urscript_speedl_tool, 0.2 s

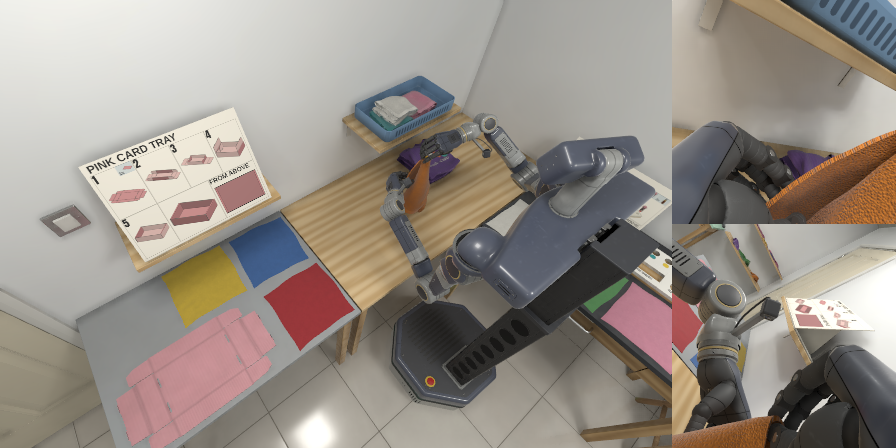R 357 882 932, -60 79 8, -66 -44 -60, 0, tips 16 43 122, 21 57 125, 4 56 124, -12 52 122, -28 55 109. L 317 1002 945, 76 37 54, 57 3 -82, 13, tips 15 -32 124, 21 -59 126, 4 -61 125, -13 -59 122, -28 -61 110. Base. Camera 1225, 2 81 58, 100 -2 0

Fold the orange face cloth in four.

speedl(in_tool([0.000, 0.000, 0.000, 0.00, 0.00, 0.00]), a=5) # right
rq_move(255) # right
set_thumb([0.000, 0.000, 0.000]) # right
set_index([0.000, 0.000, 0.000]) # right
set_middle([0.000, 0.000, 0.000]) # right
set_ring([0.000, 0.000, 0.000]) # right
set_little([0.000, 0.000, 0.000]) # right
speedl(in_tool([0.001, 0.003, 0.000, 0.00, 0.00, 0.00]), a=5) # left
rq_move(242) # left
set_thumb([0.000, -0.012, 0.000]) # left
set_index([0.000, 0.026, 0.000]) # left
set_middle([0.000, 0.015, 0.000]) # left
set_ring([0.000, 0.022, 0.000]) # left
set_little([0.000, 0.024, 0.000]) # left
set_base([0.000, 0.000, 0.00])
